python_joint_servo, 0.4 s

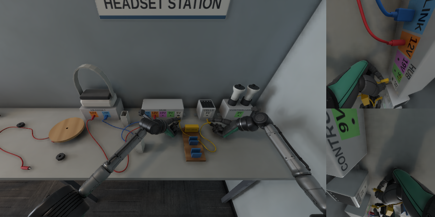R joints 23 35 -7 81 77 -71 119, 577 -251 39, 54 84 -10, -8 -6 -99, 0, tips 16 36 124, 17 55 126, 7 44 67, -10 41 61, -22 40 54. L joints 32 10 -40 85 36 -50 164, 585 -81 41, 63 -78 -4, 2 -4 100, 0, tips 16 -37 124, 16 -56 125, 6 -45 63, -10 -43 56, -22 -42 51. Torso joints 261. Base. Head 0 35. Camera 135 0 522, 75 0 -66, 0 -100 0
right.servo_j([0.401, 0.609, -0.125, 1.410, 1.343, -1.241, 2.082])
right.gripper.move(0.000)
right.move_thumb(0.016, 0.036, 0.124)
right.move_index(0.017, 0.055, 0.126)
right.move_middle(0.007, 0.044, 0.067)
right.move_ring(-0.010, 0.041, 0.061)
right.move_little(-0.022, 0.040, 0.054)
left.servo_j([0.562, 0.172, -0.700, 1.482, 0.628, -0.866, 2.854])
left.gripper.move(0.000)
left.move_thumb(0.016, -0.037, 0.124)
left.move_index(0.016, -0.056, 0.125)
left.move_middle(0.006, -0.045, 0.063)
left.move_ring(-0.010, -0.043, 0.056)
left.move_little(-0.022, -0.042, 0.051)
torso.move(0.261)
base.move(0.000, 0.000, 0.000)
head.move(0.001, 0.612)

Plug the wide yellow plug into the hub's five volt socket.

right.move_thumb(0.016, 0.040, 0.123)
right.move_index(0.017, 0.051, 0.124)
left.servo_j([0.582, 0.168, -0.691, 1.445, 0.694, -0.866, 2.816])
left.move_thumb(0.018, -0.053, 0.118)
left.move_index(0.019, -0.041, 0.119)
